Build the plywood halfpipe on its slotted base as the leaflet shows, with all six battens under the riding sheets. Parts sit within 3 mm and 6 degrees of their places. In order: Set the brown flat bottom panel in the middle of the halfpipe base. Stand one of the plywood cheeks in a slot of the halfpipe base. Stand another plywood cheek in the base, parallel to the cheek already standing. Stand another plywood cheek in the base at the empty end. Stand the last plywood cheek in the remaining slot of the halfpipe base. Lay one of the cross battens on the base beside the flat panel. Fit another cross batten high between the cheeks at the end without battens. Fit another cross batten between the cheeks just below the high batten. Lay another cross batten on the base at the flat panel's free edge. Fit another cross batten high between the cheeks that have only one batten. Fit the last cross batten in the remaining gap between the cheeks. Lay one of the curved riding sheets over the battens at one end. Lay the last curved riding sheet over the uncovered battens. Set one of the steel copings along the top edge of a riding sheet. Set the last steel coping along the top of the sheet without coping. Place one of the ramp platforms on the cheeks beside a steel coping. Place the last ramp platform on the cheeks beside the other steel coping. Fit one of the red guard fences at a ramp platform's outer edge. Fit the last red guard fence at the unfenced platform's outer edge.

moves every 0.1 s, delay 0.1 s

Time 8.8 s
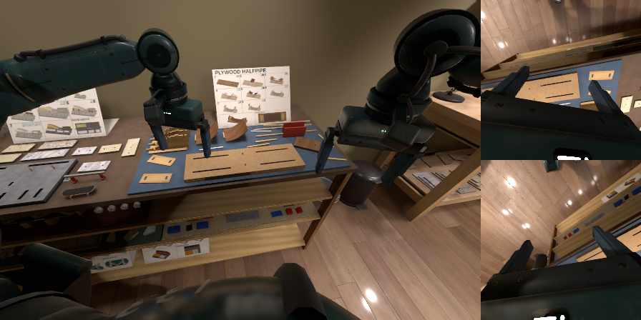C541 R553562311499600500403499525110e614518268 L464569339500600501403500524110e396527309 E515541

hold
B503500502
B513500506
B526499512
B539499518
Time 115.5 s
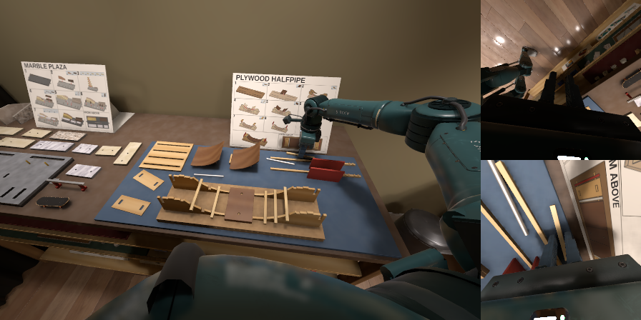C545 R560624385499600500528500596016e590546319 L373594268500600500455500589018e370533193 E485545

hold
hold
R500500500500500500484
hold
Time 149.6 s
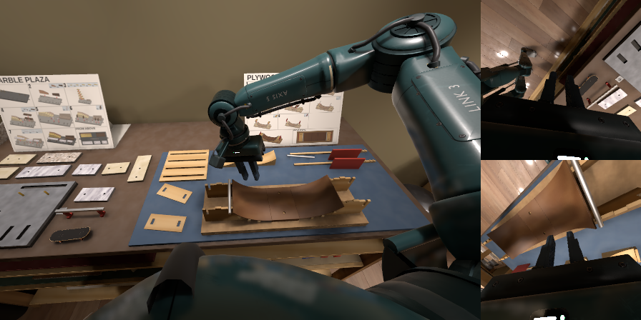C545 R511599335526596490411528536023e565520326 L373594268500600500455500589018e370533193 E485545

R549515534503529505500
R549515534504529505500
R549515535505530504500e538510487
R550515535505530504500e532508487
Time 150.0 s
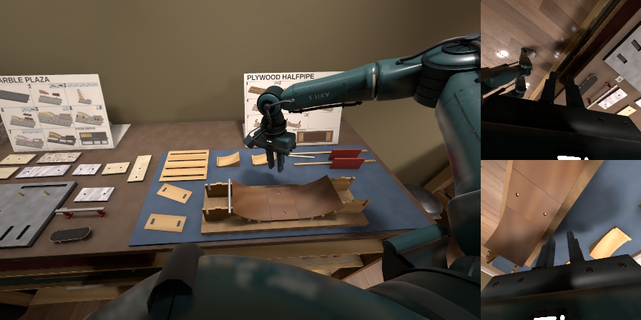C545 R532605350513598486433519572023e584525321 L373594268500600500455500589018e370533193 E485545

R549514535506529503500
R549514535506529503500
R549514536507529502500e521518490
R549514536507529501500e517518491
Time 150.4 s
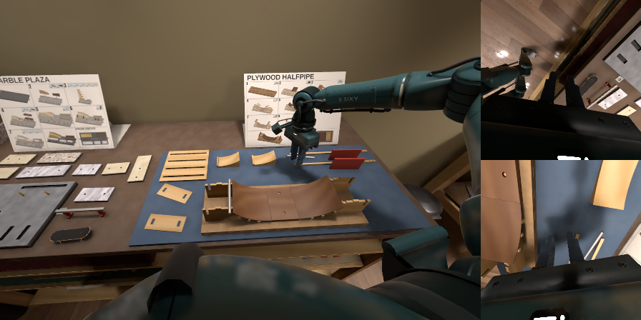C545 R552611365503600491469510595023e595530316 L373594268500600500455500589018e370533193 E485545

R549514535507528501500
R545512532506526500500
R534509525505520500500
R521506517504513500500
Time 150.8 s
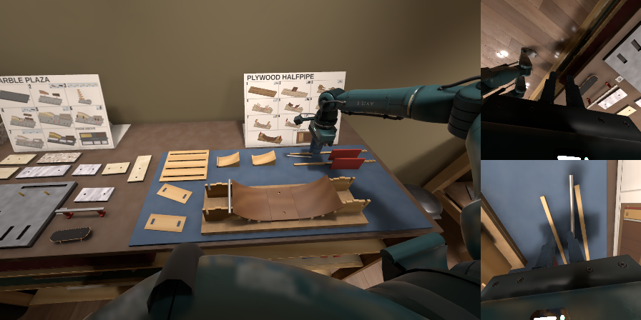C545 R571616379499600498505502600023e598536314 L373594268500600500455500589018e370533193 E485545

R510503508502506499500
hold
R500500500
hold
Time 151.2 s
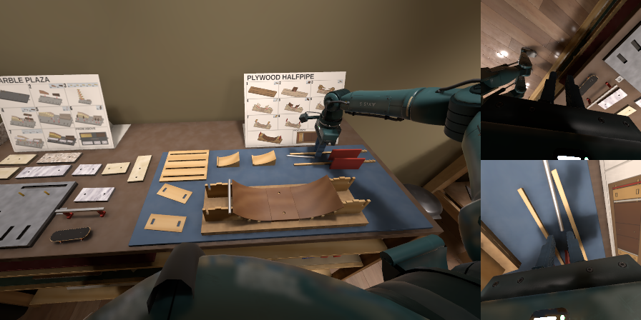C545 R574617381500600500511500599023e598536315 L373594268500600500455500589018e370533193 E485545

R500501500
R499505500500500501500
R499511500500500502500
R500516499
R500517500
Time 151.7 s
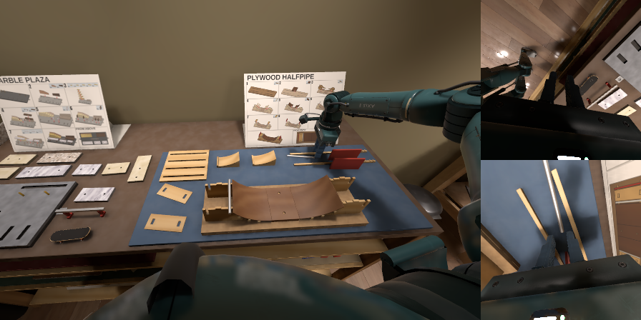C545 R574620381499600500511500599023e597538315 L373594268500600500455500589018e370533193 E485545

R499513500
R499507500501500500492
R501503501
R501501503
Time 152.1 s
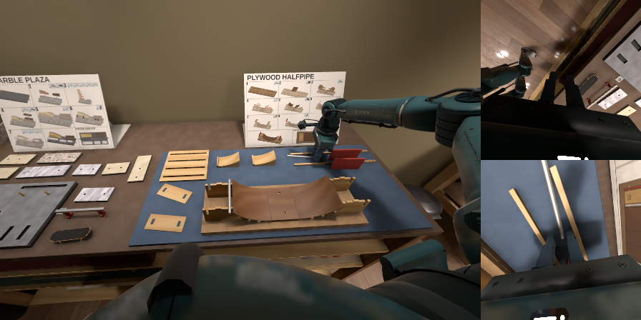C545 R573625381498600500511500599022e597540315 L373594268500600500455500589018e370533193 E485545

hold
hold
hold
R500500500500500500485
hold
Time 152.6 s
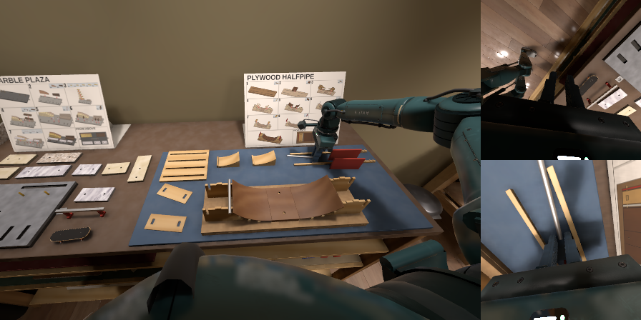C545 R573625381498600501511499599015e596540316 L373594268500600500455500589018e370533193 E485545

hold
hold
hold
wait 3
R500495500
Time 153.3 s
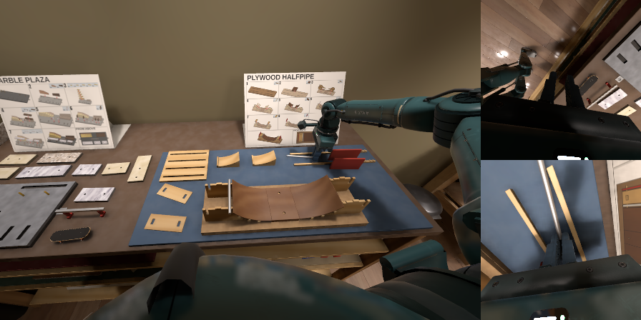C545 R573625382498600501511499599007e596540316 L373594268500600500455500589018e370533193 E485545

R500488499
R501479496499502500500
R501472491498506500500
R499470478496513501500e517483486
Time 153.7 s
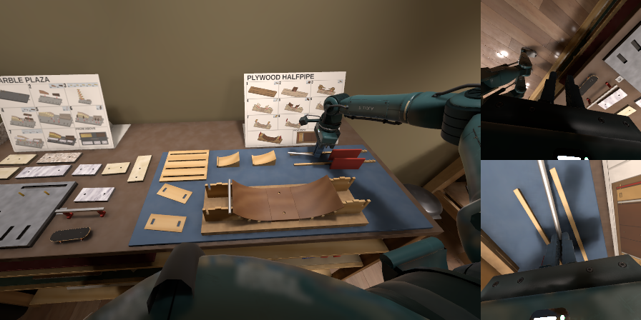C545 R574619380499600500513500599007e598538315 L373594268500600500455500589018e370533193 E485545

R499472464494521501500e524482478
R498475453493527502500e529487472
R498476448492530503500e532493466
R497476446492531504500
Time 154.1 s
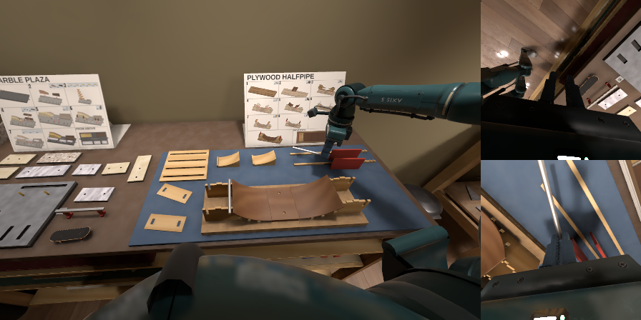C545 R573607365495600493543509590007e607532307 L373594268500600500455500589018e370533193 E485545

R496477447492531505500
R496480447493531506500
R496485447494531507500
R496492447495531507500
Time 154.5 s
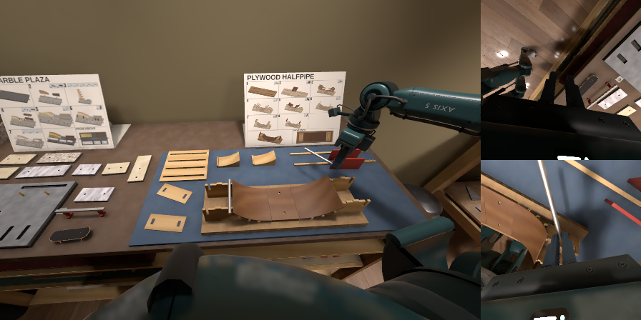C545 R572598342483598488576521562007e620534290 L373594268500600500455500589018e370533193 E485545

R495498448495531507500
R495504451496530508500
R496507455497528508500e508531439
R497507466498522506500e502528451
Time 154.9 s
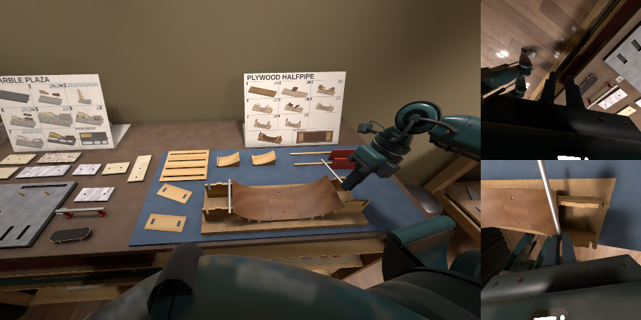C545 R570598321468594493592533523007e629544266 L373594268500600500455500589018e370533193 E485545

R498506478499514504500e499516467
R499504489500507501500e499506483
R500501496500502500500
hold
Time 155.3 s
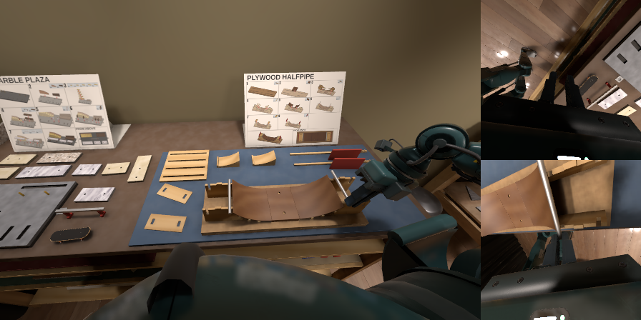C545 R569600313463593498593537505007e629552251 L373594268500600500455500589018e370533193 E485545

hold
R500504500500499501500
R500508499500499502500
R501509499
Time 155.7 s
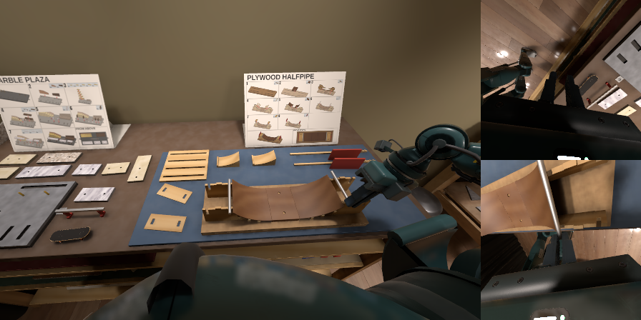C545 R569601313462592497592538506007e629552250 L373594268500600500455500589018e370533193 E485545

R501506500
R500504500
R500504500
hold
